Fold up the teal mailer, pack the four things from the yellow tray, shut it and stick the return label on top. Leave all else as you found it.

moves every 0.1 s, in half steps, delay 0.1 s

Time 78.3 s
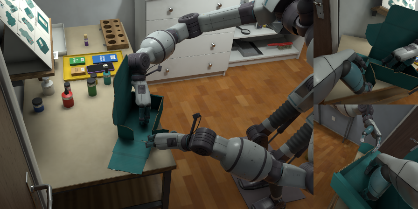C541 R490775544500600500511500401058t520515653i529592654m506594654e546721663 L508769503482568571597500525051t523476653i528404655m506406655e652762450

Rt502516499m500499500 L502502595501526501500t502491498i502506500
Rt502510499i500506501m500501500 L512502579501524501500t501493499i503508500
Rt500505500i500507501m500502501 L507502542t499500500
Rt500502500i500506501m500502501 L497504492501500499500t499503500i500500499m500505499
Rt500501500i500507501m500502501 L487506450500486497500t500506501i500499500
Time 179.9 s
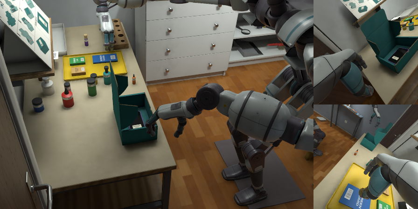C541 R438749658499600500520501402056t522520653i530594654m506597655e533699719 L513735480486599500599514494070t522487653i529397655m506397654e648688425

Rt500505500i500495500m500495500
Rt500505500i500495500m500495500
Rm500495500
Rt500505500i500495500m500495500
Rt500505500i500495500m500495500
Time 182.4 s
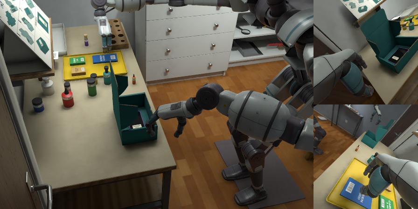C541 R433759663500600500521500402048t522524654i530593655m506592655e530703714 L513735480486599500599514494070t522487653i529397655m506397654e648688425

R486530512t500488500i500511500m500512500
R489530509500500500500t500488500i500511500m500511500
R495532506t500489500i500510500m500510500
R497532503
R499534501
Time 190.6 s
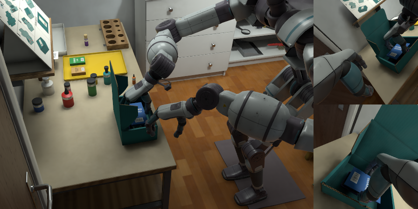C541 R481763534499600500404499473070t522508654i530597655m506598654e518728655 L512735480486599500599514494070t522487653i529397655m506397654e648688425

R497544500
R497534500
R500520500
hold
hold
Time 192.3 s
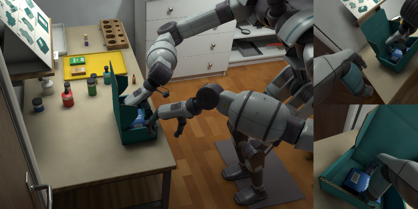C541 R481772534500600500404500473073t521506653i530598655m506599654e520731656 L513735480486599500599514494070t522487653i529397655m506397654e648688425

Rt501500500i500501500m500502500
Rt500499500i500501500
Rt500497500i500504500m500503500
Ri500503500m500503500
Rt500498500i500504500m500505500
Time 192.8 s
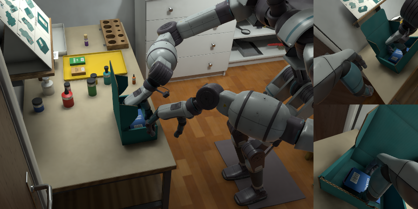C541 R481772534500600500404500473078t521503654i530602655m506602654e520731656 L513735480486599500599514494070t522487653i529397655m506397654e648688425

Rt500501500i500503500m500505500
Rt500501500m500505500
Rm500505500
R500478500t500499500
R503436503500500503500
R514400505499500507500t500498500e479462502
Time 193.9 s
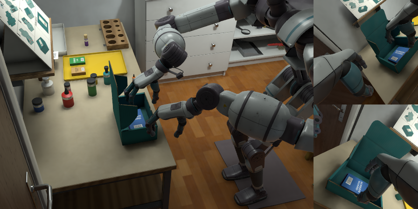C541 R491746538488599497405487473083t521506654i530608655m506609654e516723660 L513735480486599500599514494070t522487653i529397655m506397654e648688425

R537490610t500507500i499494500m500496500e520498603
R502494627501500501500t500501500i499500500m501500500e528484629
R477494637t500504500i500498500m500499500e537472646
R463490637501500496500t500497500i500504500m500502500e546462648
R452486635503500494500e553454644
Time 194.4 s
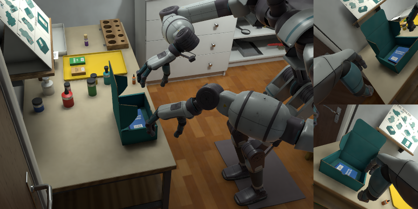C541 R499742566482598495405482473077t522510654i529606655m506607654e523721689 L512735480486599500599514494070t522487653i529397655m506397654e648688425

R444484631503500494500e558446635
R431486622503502494500e557446615
R417492608501502493500e550452590
R399500592501502493500e538460565
R386504580501502496500e524470541
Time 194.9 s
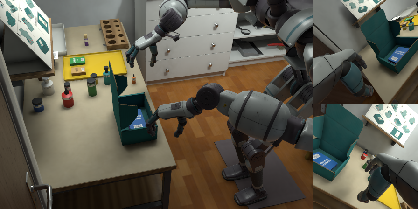C541 R483738599487599497405487473080t521508654i530608655m506608654e537708721 L513735480486599500599514494070t522487653i529397655m506397654e648688425

R377508572501502496500e512478522
R374510572501502496500
R373508573501502496500
R374508572501502496500
R374510569501502496500
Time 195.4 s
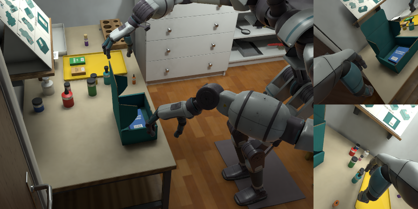C541 R452740620493600498404493474080t522508654i530608655m506608654e540703726 L513735480486599500599514494070t522487653i529397655m506397654e648688425

R374510569501502496500e476494475
R374512569501502496500e472494469
R375514570503504497500e466496460
R381526567501502499500e464504453
R387542564501502499500e464508448
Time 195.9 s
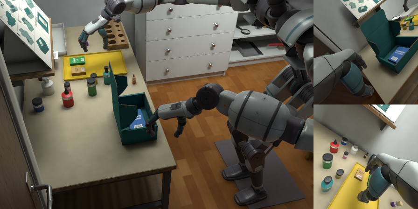C541 R419743639499600499403499476080t522508654i530608655m506608654e533701719 L513735480486599500599514494070t522487653i529397655m506397654e648688425

R393562560
R400584552
R425574540
R464540518
hold
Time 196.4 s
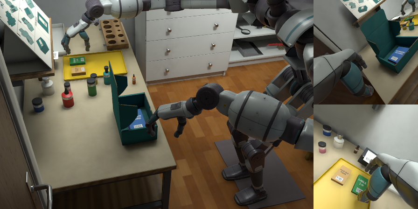C541 R393759654502600499403501476081t522508654i530608655m506608654e524705703 L512735480486599500599514494070t522487653i529397655m506397654e648688425

hold
hold
hold
R498504496
R498504496
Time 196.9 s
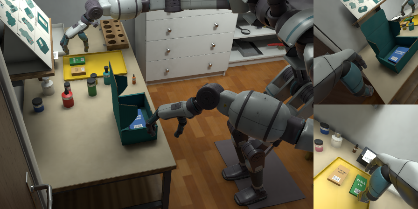C541 R392759655500600500403500477081t522508654i530608655m506608654e524706703 L513735480486599500599514494070t522487653i529397655m506397654e648688425

R498502496
hold
hold
hold
R500524500t500496500i500504500m500505500
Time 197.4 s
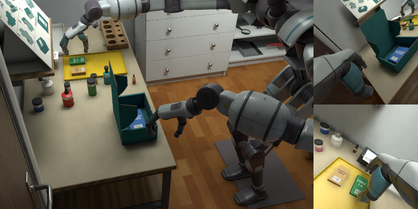C541 R392760654500600500403500477081t522508654i530608655m506608654e524706702 L513735480486599500599514494070t522487653i529397655m506397654e648688425

R499548501t500492500i500508500m500508500
R499558501t500492500i500508500m500508500
R497550500
R499540501
R500534500e500506494
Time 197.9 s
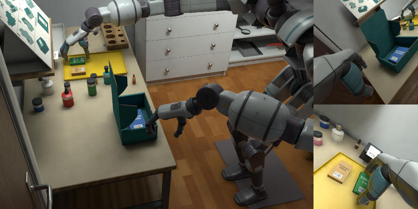C541 R391772654500600500403500477098t521499654i530617655m506617654e524711700 L512735480486599500599514494070t522487653i529397655m506397654e648688425

R500520500
hold
hold
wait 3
R501498501
hold
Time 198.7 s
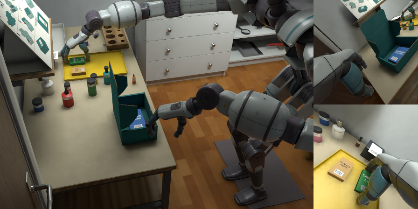C541 R391775654500600500403500477098t521499654i530617655m506617654e524711700 L513735480486599500599514494070t522487653i529397655m506397654e648688425

R501498501 L501498499
hold
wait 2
Ri500499500m500497500
Rt500503500i500497500m500495500
Rm500495500
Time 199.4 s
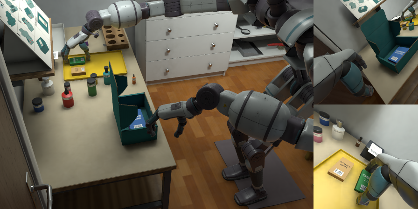C541 R392774655500600500403500477097t521499654i530616655m506615654e524711700 L513735480486599500599514494070t522487653i529397655m506397654e648688425

Ri500497499m500495500
Rt500502499i500497499m500495500
Rt500502500i500496500m500495500
Rt500503499i500494500m500495500
Rt500505500i500493500m500495500
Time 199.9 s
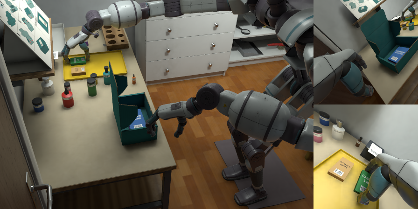C541 R392774655500600500403500477086t522503653i530611654m506608654e524711700 L513735480486599500599514494070t522487653i529397655m506397654e648688425

Rt500499500m501500500
Rt500502500i500499500m500499500
Rt500507501i500497501m500499500
Rt500513501i500495501m500497500
Rt500515500i500492500m500495499
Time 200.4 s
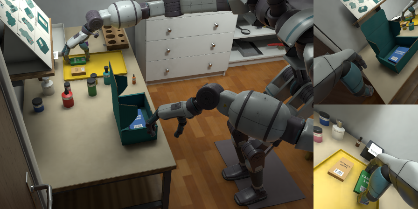C541 R392774655500600500403500477082t522505653i530607655m506607655e524711700 L513735480486599500599514494070t522487653i529397655m506397654e648688425

Rt500513500
hold
Ri500492500
hold
hold
R506458497
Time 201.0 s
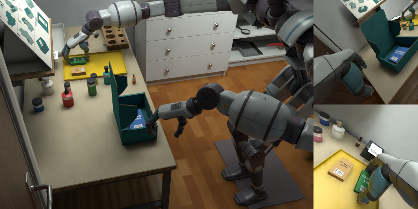C541 R392774655500600500403500477080t522506653i530606655m506606654e524711700 L513735480486599500599514494070t522487653i529397655m506397654e648688425

R512416492
R526388486
R544390476
R561394466e516462547
R575408457
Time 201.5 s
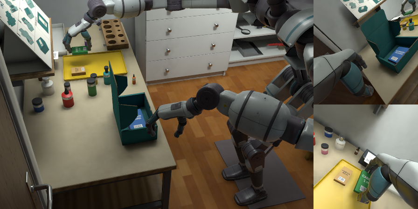C541 R400749649499600500403499477080t522506653i530606655m506606654e527703710 L513735480486599500599514494070t522487653i529397655m506397654e649688425

R588434448500498500500
R600456442
R609478438499498501500
R615490434497498503500e531500540
R618500432497498503500e528500534
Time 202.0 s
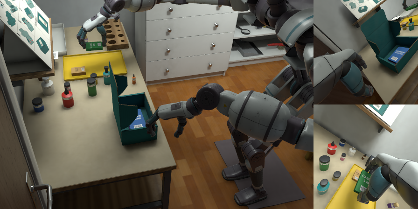C541 R423739636496600500403496476080t522506653i530606655m506606654e533701719 L513735480486599500599514494070t522487653i529397655m506397654e649688425

R618498432497498503500e524500527
R619502433497498503500
R618500432497498503500
R618502432499498501500
R618500432500498503500
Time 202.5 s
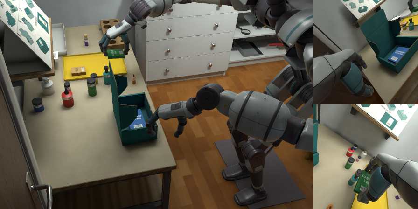C541 R454738618491600498404491475080t522506653i530606655m506606654e540702726 L513735480486599500599514494070t522487653i529397655m506397654e648688425

R619502433500496503500e495512490
R616502430497496503500e489514482
R607502422497498503500e476526461
R595508411500500503500e461538437
R575512398500500503500e450546410
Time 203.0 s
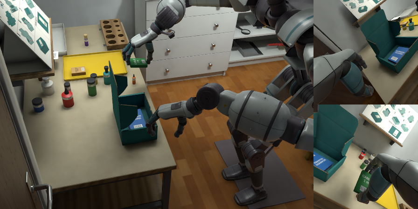C541 R483738599486599496405486473080t522506653i530606655m506606654e538707722 L513735480486599500599514494070t522487653i529397655m506397654e648688425

R560516384500498503500e445550392
R550518375e444550375
R543516374500500503500e448544365
R537514371e453538362
R532514371e462532359
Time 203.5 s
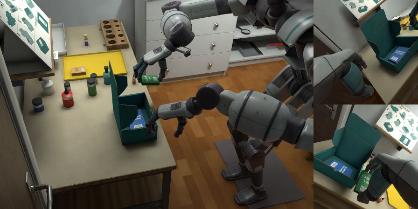C541 R496742568484599496405483473080t522506653i530606655m506606654e524719694 L513735480486599500599514494070t522487653i529397655m506397654e648688425

R526512369e470526358
R519510370e479518364
R499514383500500497500e487510382
R473516396500500494500e490502404
R436522416501498493500e493496431
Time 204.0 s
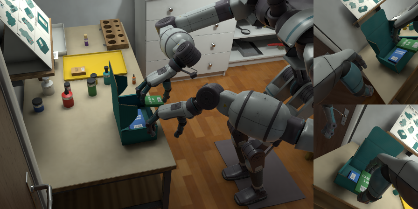C541 R499746533486599497405486473080t522506653i530606655m506606654e516725653 L513735479486599500599514494070t522487653i529397655m506397654e648688425

R412522436501498493500e494490451
R433514466500500494500 L499500501
R473504491
hold
hold
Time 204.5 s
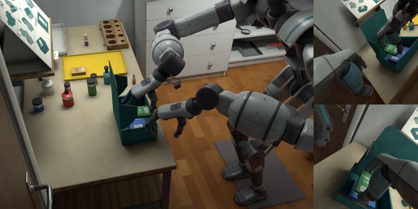C541 R487749524490599498404490473080t522506653i530606655m506606654e515723646 L513735480486599500599514494070t522487653i529397655m506397654e648688425

hold
hold
R497504500
hold
L500500500
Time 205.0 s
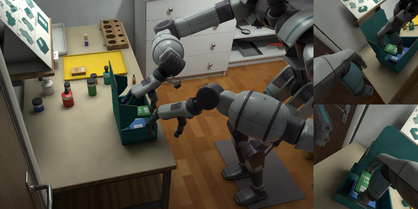C541 R486750524490599498404490473080t522506653i530606655m506606654e515723646 L513735480486599500599514494070t522487653i529397655m506397654e648688425

hold
hold
R490532496501500493500
R480564492504500484500
R480578492504500484500e511522494
R486566495501500490500
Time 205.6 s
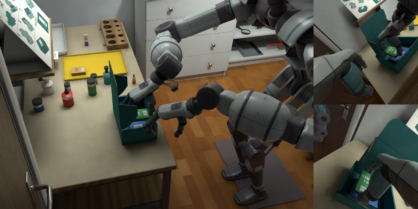C541 R485756524495600499404495473080t522506653i530606655m506606654e517726645 L513735480486599500599514494070t522487653i529397655m506397654e648688425

R494552497
R497542500
R499522499500500500500
hold
hold
